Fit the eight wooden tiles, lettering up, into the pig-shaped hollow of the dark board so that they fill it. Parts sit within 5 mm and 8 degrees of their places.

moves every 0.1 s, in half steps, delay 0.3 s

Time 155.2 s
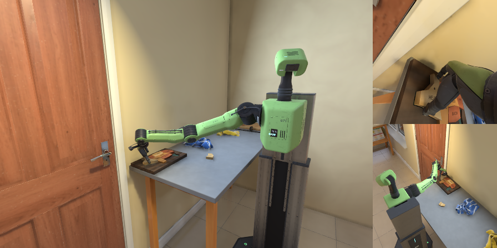C513 R434624536531593517449501586056t516499625i515593626m507545563r490543556e505578519

hold
R500502500
hold
hold
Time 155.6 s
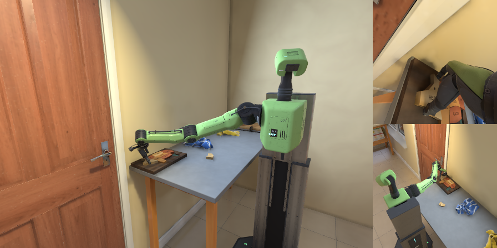C513 R434625536531594517449501586056t515499625i515593626m507545563r490543556e505579519

hold
Rt500510501i501490501
Rt500501500i500500501
R500498500t500499500i500501500
Rt500497500i500502500
Rt500497500i500503500
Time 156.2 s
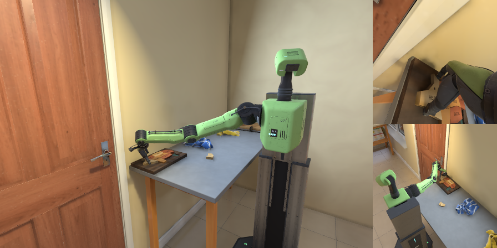C513 R434626536531594517449501586057t515498625i515594626m507545563r490543556e505579519

hold
Ri500503500m500499504r500499503
Rt500499500m500499507r500497506
R501498498t500499500i500502500m500498507r500497507
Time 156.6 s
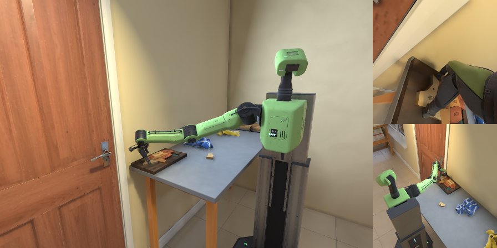C513 R434625536531594517449501586063t515494625i515599626m507545563r490543556e505579519

Rt500499500i500503499m500500506r500499506
R500494500m500500504r500500504
R502488501m500501503r500500503
R500480500
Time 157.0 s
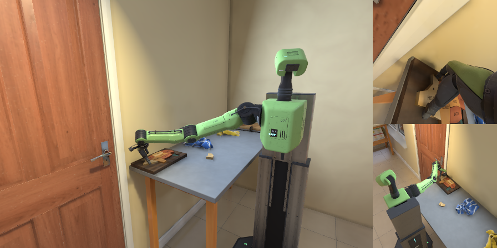C513 R434625536531594517449501586064t515493625i515600625m507543571r490540563e505579519

R501474498
R501472498t500499500
R502476501
R502484501
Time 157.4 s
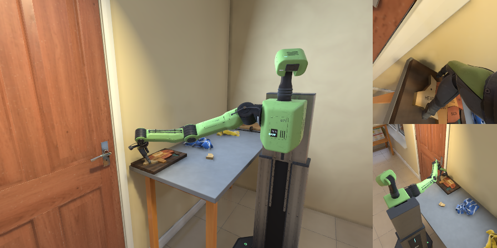C513 R434622536531594517449501586065t515493625i515601625m507544574r490540566e505578520

R502492501
hold
hold
hold
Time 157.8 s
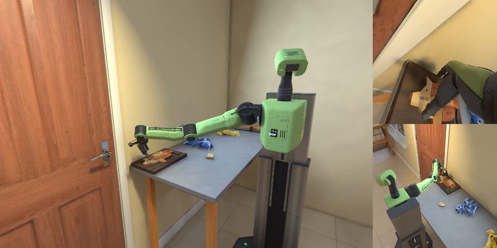C513 R434618536531593517449501586066t515492624i515601625m507544574r490540566e505577520

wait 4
R500496500
R500488500e500488500
R502476501e500476500
R502464501e500464500
R502456501e500458500
R501446498e499452502
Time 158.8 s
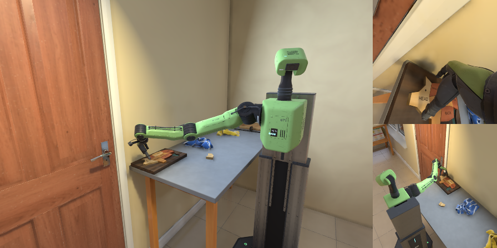C513 R434616536531593517449501586066t515492624i515601625m507544574r490540566e505576520

R501444498e499452502
R500450500e499454502
R502458501e500458500
R502460501e500458500
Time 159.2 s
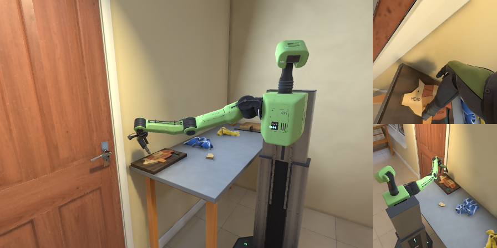C513 R434607536531593517449501586066t515492624i515601625m507544574r490540566e505567520

R501458498e500458500
R501458498500500500500e500458500
R501458498e500458500
R502456501e500456500
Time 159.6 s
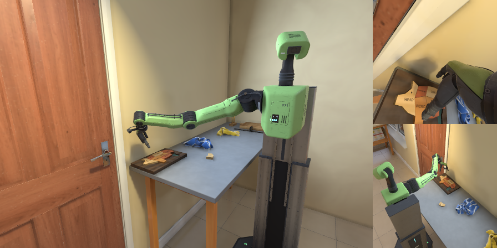C513 R434596536531593517449501586066t515492624i515601625m507544574r490540566e505556521

R500456500e500456500
R500454500e500456500
R500458500e500456500
R500456500e500454500
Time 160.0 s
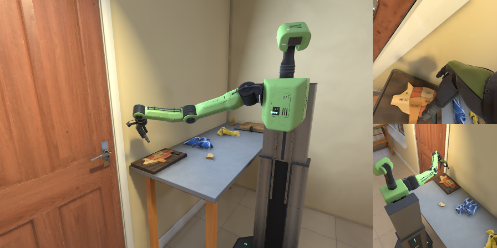C513 R434587536531593517449501586066t515492624i515601625m507544574r490540566e505547521

R500454500e500454500
R500456500e500456500
R500462500e501458498
R501474498e501466498
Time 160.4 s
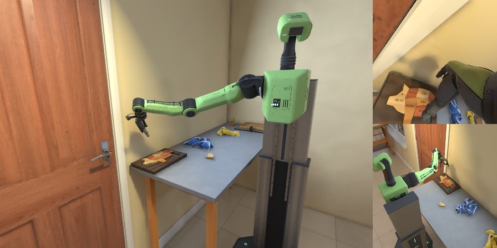C513 R434578536531593517449501586066t515492624i515601625m507544574r490540566e505537520

hold
hold
hold
hold
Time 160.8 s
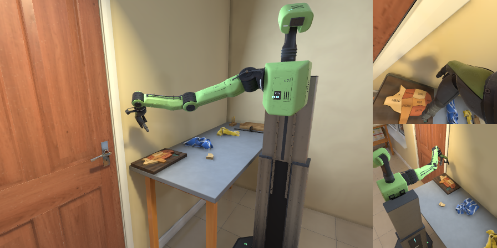C513 R434572536531593517449501586066t515492624i515601625m507544574r490540566e505531520

hold
R506520470509488505500t500502500i500497500
R516546440519474513500t500511500i500488500
R534572421523462519500t500512500i500487500
